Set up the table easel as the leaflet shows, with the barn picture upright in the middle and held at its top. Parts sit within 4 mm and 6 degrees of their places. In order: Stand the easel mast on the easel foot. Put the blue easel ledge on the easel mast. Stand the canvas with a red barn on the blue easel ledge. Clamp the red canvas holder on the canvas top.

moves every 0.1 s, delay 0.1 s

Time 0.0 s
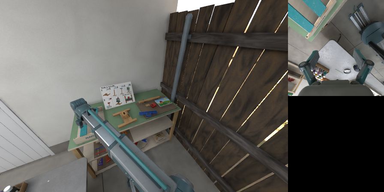C533 R399651362493600497595505470096e422600349

hold
B505500500
B519500500
B535500500
B546500500
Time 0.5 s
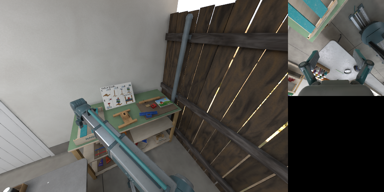C533 R398651364493600497595506470096e422600350

B546500500
B536499500
B519499500
hold
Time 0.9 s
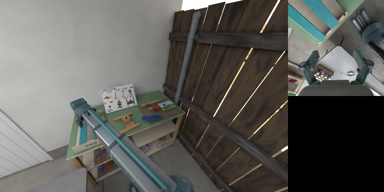C533 R394645370494600497595505468096e418594355

hold
hold
hold
hold
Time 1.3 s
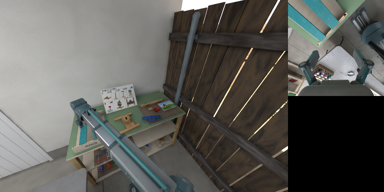C532 R394645369493600497595505468096e417594356

hold
R506502507500501500500
R513504516499503500500
R525507529499504501500
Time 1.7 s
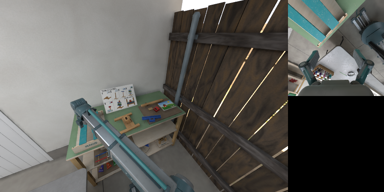C533 R395645370493600497594505468096e417594356

R534509540499506501495
R541511549499506501500
R545512553499507500493
R546512555498507500500
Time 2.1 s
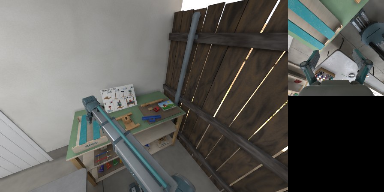C532 R406648383492600496592506462090e426596366

R547512555498507500500
R547513556499507501500
R547514556499507501496
R547514556499507501500
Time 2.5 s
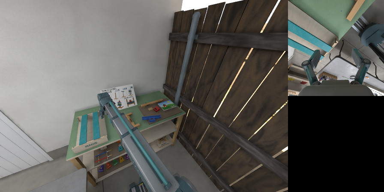C533 R421652400491599494589506455088e439600382

R547513556499507500500
R547512556499507500500
R547513555499507500496
R547513555499507500500
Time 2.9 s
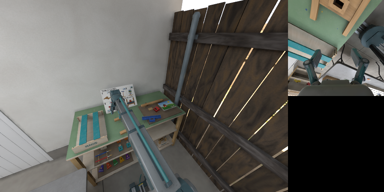C533 R436656418489599493585505448084e452603398

R547513556499507500500
R546513556499507501500
R546513556499507501497
R546513556499508501500
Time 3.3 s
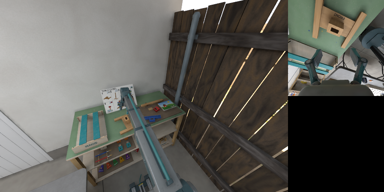C532 R451661436488599493581505441080e466607415

R547513556499508500497
R547513556498508500500
R547514556498508500500
R546514556498508501500
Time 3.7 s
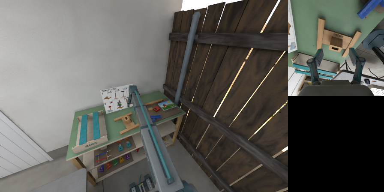C533 R466665454486599492575505434075e479610432

R546514556499508501496
R546514556499508501500
R546514556499508500500
R546514556498509500500
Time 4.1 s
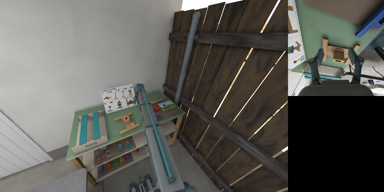C533 R481669472484598491569504428071e493614450

R546514556498509500496
R546514556498510501500
R546515557498510501500
R546516556498510501500
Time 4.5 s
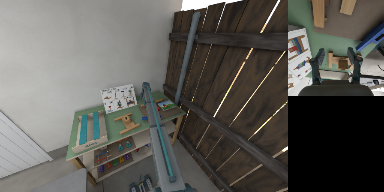C533 R496674490483598490561503421067e506618468

R545517556498510501496
R545519556498511501500
R543520555498512501500
R538522549498511501500
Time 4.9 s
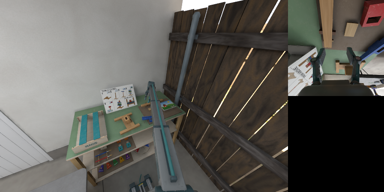C533 R511679508480597490551501414063e521623487

R531522540498510501500
R521518526
R512513515
hold
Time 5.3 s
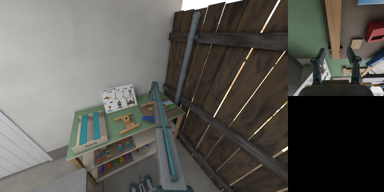C533 R521686520478597490542500409063e532630501

R502503502500501500500
hold
hold
hold
R498508499
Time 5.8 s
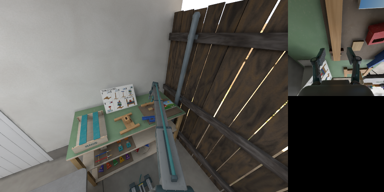C533 R522687521478597490541500409063e533632502

R497516498
R495525497
R495529497
R496527498
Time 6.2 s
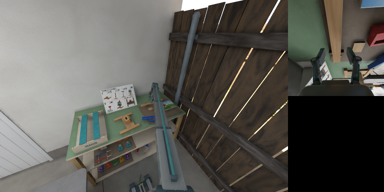C532 R521691521478597490541500409063e533635502

R497522499
R498514499
hold
hold
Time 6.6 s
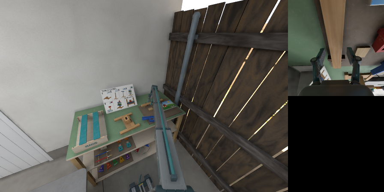C533 R520699520478597490541500409063e532642501

R500501500500500500460
R500500500500500500460
R500500500500500500460
R500500500500500500460
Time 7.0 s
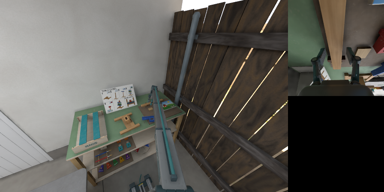C532 R520700520478597490541500409057e531643501

R500500500500500500460
R500500500500500500464
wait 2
R500491500
R499481498501498500500
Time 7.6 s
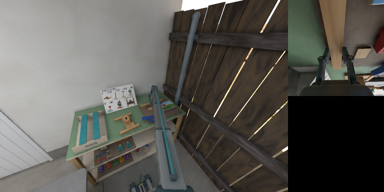C533 R520700520478597490541500409035e531643501

R496471492501494502500
R493465483502488504500
R490464474503483507500
R488464467504480508500
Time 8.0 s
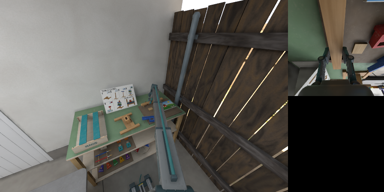C533 R518693518477597489546501411035e531636499

R485466462504478509500
R484469460504478509500
R482471459505478510500
R482473459505478510500
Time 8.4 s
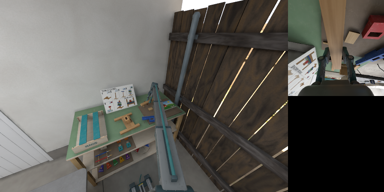C533 R514681507470595488565511425035e530627489

R481475459506478510500
R481476460506478510500
R480476461507478510500
R480477462507478510500
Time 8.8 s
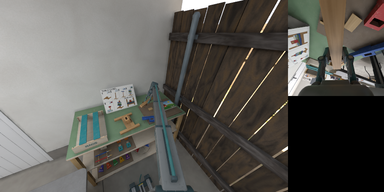C533 R508673494463592485580523444035e529621477

R480479462507478510500
R480480463507478510500
R480481464507479510500
R479481465508479511500
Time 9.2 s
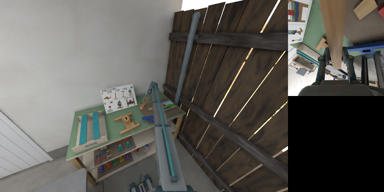C533 R501666482457589483587536467035e526617467

R479482467508479511500
R479483468509479511500
R479484469509480511500
R479485470509480511500
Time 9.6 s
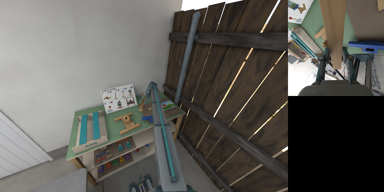C533 R495660471451585480587548492035e523614457

R479486471509480512500
R478486472510480512500
R479487473510480512500
R479487474510481512500
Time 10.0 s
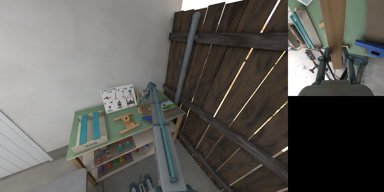C533 R488656461446581477580558517035e519612450

R479489476510481512500
R479490477511481512500
R478490478511481513500
R478491479511482513500
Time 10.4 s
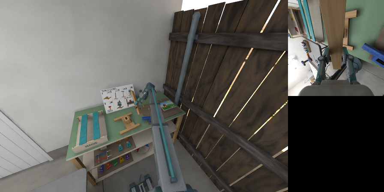C533 R481652453441576474565564540035e516611443

R479491481511482513500
R479492482512482513500
R479493483512482513500
R478494484512483514500
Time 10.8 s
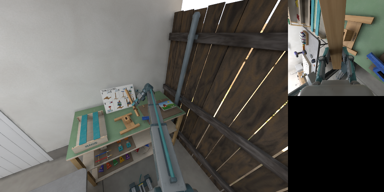C533 R474650447436571470546566560035e512611439

R479495486512483514500
R479496487512484514500
R480497489513484514500
R479498489513484514500
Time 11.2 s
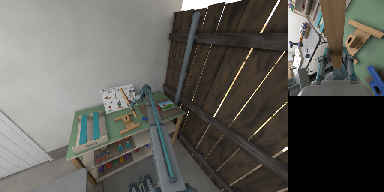C533 R467648442432566467523562575035e508613436

R480499491513484514500
R480499492513484514500
R481501493513485515500
R481501495514485515500
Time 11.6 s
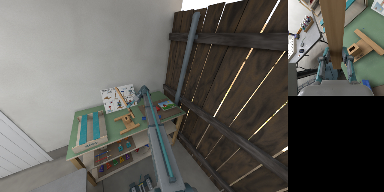C533 R460647439429560464499551586035e504615435

R481503496514485515500
R481504497514486515500
R482506498514486515500
R483508499514486515500
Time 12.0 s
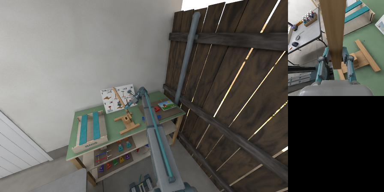C533 R454648438426554460477535591035e500619436

R485510500514487515500
R486512501514487515500
R489512501512489514500
R492512501511490512500
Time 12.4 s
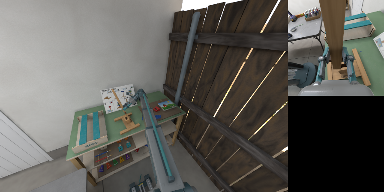C533 R449651437424548457459515590035e496624437

R496510500507493508500
R498507500505496505500
hold
hold
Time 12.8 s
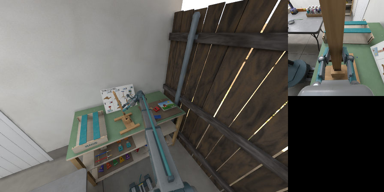C533 R446655438423544454450501586035e495629439

hold
hold
R501504501
R502508501
R503512501
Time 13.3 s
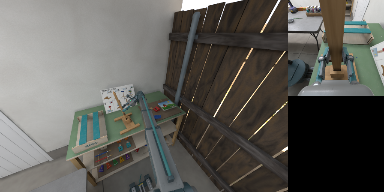C533 R446656438423544455449500586035e495630439

R503513501
R503513501500499500500
R503514502
R503519503
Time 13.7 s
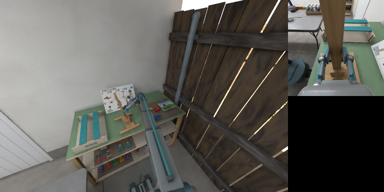C533 R447660438423544454449500586035e496633439

R504524503
R505528503
R505529503
R504524503
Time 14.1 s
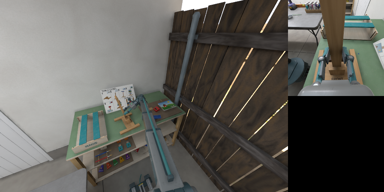C533 R449668439423544454449500586035e496640441

R503518502
R502511501
hold
hold
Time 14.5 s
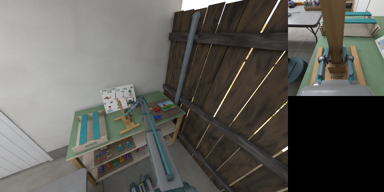C533 R450673440423544454449500586035e497645441

hold
R500501500500500500518
hold
hold
R500501500
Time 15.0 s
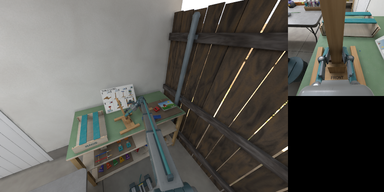C532 R450674440423544454449500586037e498646442

hold
hold
hold
hold
R507496504
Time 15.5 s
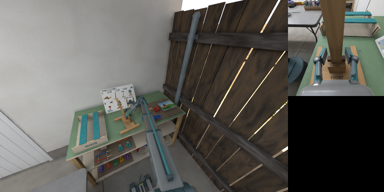C533 R450674440423544454449500586054e498646441

R516492509500500500504
R532490514500501499500
R546492515501503498509
R559497513502505496500
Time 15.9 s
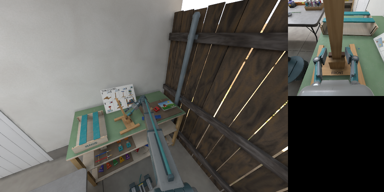C533 R456672443423544454449500586056e501644443

R567503510502507495507
R571508508503509493500
R571512506503510493506
R571513505503510492500
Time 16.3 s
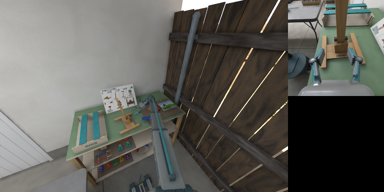C533 R477672446422550462456501590069e519642443

R571515505503510491506
R571516505503511490500
R571518505503511490506
R570520505504512489500
